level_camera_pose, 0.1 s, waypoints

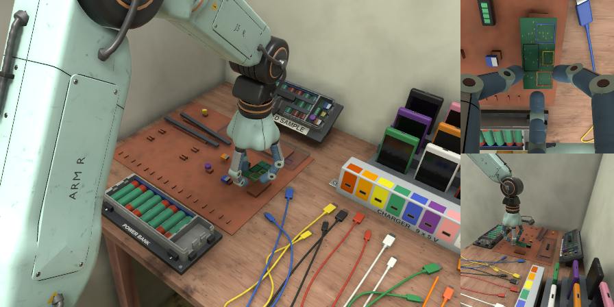R 58 544 623, 1 100 0, 38 -1 -92, 32, tips 0 -25 146, 22 14 147, -17 10 145. Camera 608, 2 62 78, 100 -4 0
R515636406501600500538499408032t500500500i500500500m500500500

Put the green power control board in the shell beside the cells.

R505628395505598482541481411017t500504499i496495498
